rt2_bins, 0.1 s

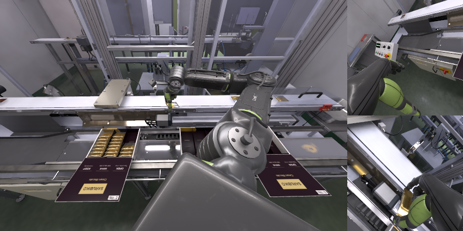R 378 -473 199, -6 14 -99, 75 -65 -14, 44, tips 15 6 124, 15 86 125, 6 43 68, -10 42 61, -21 40 55. L 449 253 360, 0 0 -100, -100 0 0, 96, tips 15 12 123, 21 -106 124, 4 -106 125, -13 -107 122, -28 -104 102. Base. Head -56 45. Camera 67 -68 625, 40 -59 -71, -83 -56 0

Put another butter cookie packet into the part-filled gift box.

0 137 147 123 136 125 151 177 128 128 128 128 128 128 128 128 128 128 128 128 128 128 128 128 128 128 128 128 128 0 128 128 128 128 128 128 128 128 128 128 128 128 128 128 128 128 128 128 128 128
